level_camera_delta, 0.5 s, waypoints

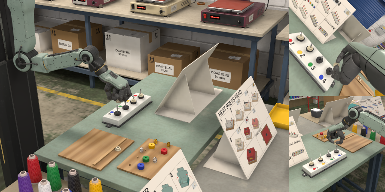R -135 882 1769, -1 100 -1, 97 1 -25, 4, tips 23 39 128, 24 70 131, 8 53 76, -14 51 68. Base. Camera 988, -1 43 90, 100 2 0

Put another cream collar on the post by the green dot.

R528508558500499499496t500504499i501493497m500500500r500500500 B500500500
